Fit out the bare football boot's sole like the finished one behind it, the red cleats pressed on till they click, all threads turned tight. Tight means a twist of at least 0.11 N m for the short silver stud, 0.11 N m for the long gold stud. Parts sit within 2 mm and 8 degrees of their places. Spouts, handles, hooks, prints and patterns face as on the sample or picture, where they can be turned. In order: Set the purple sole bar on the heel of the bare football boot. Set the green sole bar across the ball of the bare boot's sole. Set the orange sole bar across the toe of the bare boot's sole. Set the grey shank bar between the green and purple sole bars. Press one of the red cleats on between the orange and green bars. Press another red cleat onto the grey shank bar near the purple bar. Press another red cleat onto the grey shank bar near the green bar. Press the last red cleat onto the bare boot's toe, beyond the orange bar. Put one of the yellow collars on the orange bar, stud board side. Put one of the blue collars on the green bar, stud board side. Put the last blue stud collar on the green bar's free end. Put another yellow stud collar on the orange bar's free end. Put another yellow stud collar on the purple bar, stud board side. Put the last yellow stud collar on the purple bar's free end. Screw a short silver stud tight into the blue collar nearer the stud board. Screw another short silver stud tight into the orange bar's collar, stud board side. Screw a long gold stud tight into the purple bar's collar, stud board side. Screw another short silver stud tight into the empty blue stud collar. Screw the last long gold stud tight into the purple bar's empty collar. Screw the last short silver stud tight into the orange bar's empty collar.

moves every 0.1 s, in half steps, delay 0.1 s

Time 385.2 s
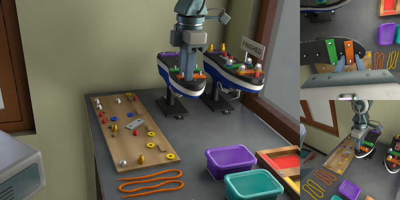C527 R524576438500600500527500404031e457472402

R499476499
R496462498500496500500
R492458500500492500500
R474470504500486500500
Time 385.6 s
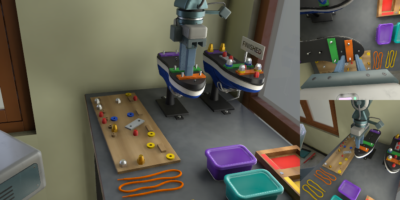C527 R524571437500600500528500404031e456470401

R454494506500482500500
R437524508500476500500
R427550509500470500500
R423568510500466500500
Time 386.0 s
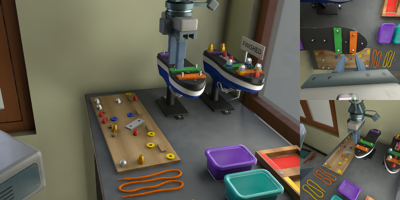C527 R515569438500600500540500409031e451466398

R426578510499464499500
R433584506499464499500
R440586508500466500500
R452582506500470500500
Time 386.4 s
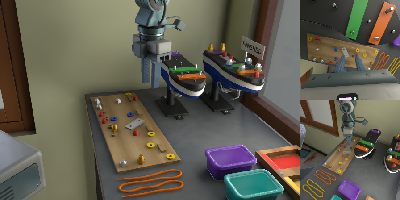C527 R499586440501600500563499422031e448466401

R464574505500472500500
R477560502500478500500
R487548501500484500500
R493532501500488500500
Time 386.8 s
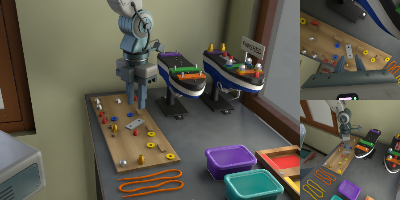C527 R491602441501600500577499437031e452471406

R496520501
R500510500500498500500
hold
hold
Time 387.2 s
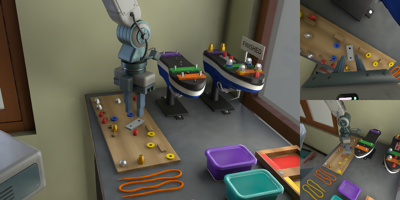C527 R490607441501600500581499441031e454474408

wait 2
R500506500501498501500
R501514499
R503522500
R501526501
